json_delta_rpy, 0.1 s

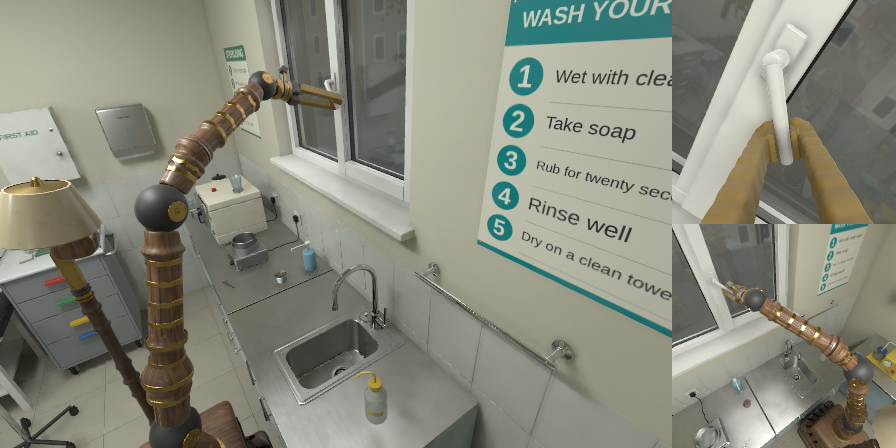R 923 401 888, 95 9 -31, 27 -75 61, 12. Camera 204 -814 1083, 43 77 -47, 85 -52 -8

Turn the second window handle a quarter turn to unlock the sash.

{"arm": {"position": {"x": 0.0, "y": -3.9, "z": 4.5}, "rotation": {"roll": -3.9, "pitch": 0.0, "yaw": 0.1}, "grip": 0.01}}
